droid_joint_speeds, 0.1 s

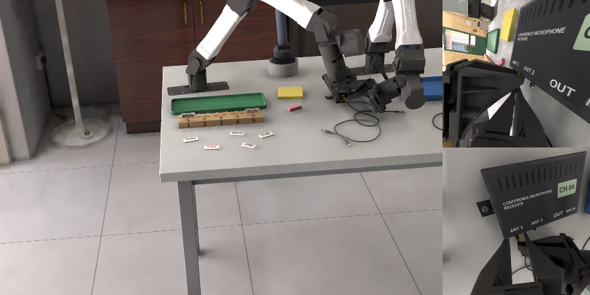R joints 53 37 78 48 83 59, 299 111 809, 7 30 -95, 8 95 30, 28. L joints 7 32 110 50 27 -10, 323 120 807, -20 -88 -44, 3 44 -90, 3. Camera 2025 -494 1624, -87 12 -48, 16 99 -5

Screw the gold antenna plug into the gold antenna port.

[-0.15, -0.55, 1.28, -1.53, -0.55, 0.03, 0.63, 0.00, 0.00, 0.00, 0.00, 0.00, 0.00, 1.00]
